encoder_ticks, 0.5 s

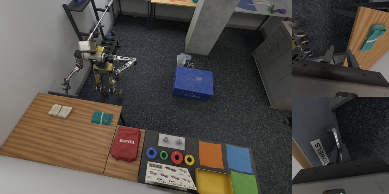R joints -10 23 19 88 -134 41 -119, 446 -441 705, 75 0 -66, -66 -1 -75, 10. L joints 84 95 -77 129 -88 71 -62, 371 332 1000, 37 -19 -91, 91 -9 39, 40. Torso joints 402. Base. Camera 1192 853 2361, -48 -6 -87, -17 99 2
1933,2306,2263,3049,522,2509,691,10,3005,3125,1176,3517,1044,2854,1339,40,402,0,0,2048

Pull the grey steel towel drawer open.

1781,2300,2309,3155,574,2486,682,0,3005,3129,1175,3520,1045,2852,1337,40,402,0,0,2048
